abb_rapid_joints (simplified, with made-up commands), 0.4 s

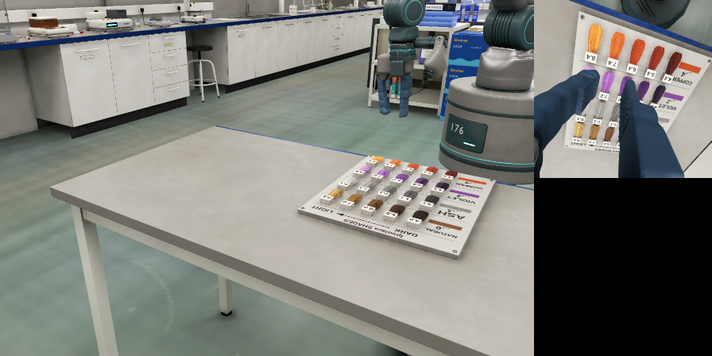R joints -3 25 123 8 35 -34, 462 42 176, -4 8 -100, -51 86 9, 31. Torso joints 264. Base. Camera 1277 928 478, -40 -83 -39, -90 43 0
MoveAbsJ [-3.0,25.0,122.9,7.9,34.5,-34.3], v10, fine, tool0;
g_MoveTo 30.9;
Set_torso [263.8];
Set_base [0.0,0.0,0.0];

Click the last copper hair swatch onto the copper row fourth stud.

Stop;
